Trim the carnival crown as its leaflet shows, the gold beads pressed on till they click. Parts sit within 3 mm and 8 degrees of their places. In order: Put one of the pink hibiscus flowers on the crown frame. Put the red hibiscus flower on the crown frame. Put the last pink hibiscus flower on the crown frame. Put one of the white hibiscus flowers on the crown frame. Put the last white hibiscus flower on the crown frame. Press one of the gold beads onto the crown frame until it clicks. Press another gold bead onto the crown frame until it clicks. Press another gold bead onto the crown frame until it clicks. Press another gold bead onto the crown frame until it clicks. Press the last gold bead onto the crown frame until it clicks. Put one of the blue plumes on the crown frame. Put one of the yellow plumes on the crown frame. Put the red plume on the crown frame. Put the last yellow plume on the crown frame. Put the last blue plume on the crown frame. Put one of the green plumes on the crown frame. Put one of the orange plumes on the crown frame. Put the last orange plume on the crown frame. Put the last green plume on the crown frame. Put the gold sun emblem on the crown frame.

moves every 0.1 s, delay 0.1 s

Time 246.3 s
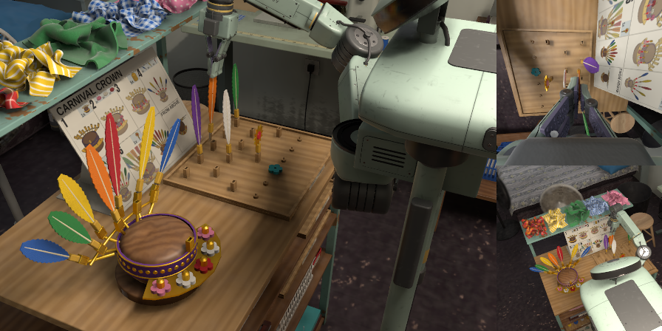C533 R480643578488599494410492543001e565620556

R497481447495500501500
R494482444495500500500e500493497
R490485444494500500500
R486487445493500499500
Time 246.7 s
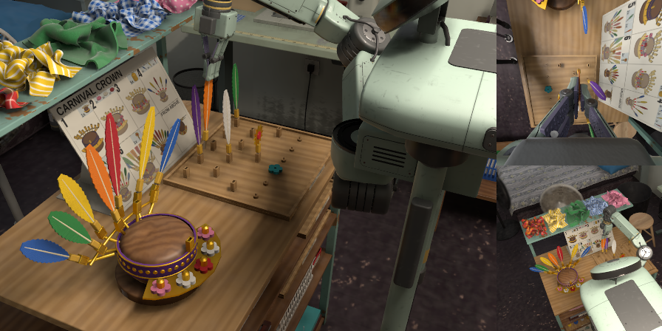C533 R478636556487598488410494543001e566617555

R485486445493500499500
R484483445493500499500
R484480448494500500500
R483478448
